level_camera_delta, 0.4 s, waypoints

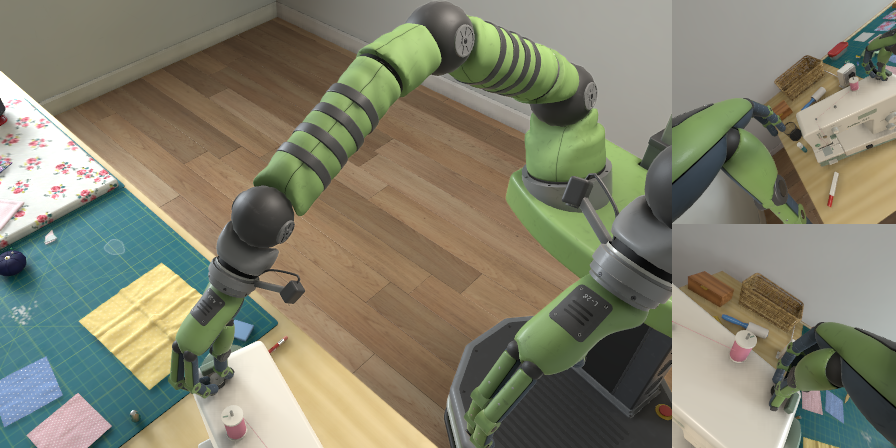R -183 733 444, -5 100 -4, -74 -6 -67, 16, tips 14 24 147, 24 55 143, 6 55 144. L 179 538 302, 0 100 0, 82 0 58, 118, tips 15 27 141, 23 -110 144, 6 -110 144. Camera 1041, -2 70 71, 100 3 0

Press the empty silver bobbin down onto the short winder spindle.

R502499501500500500485t500508500i499497499m500497499 L500500500
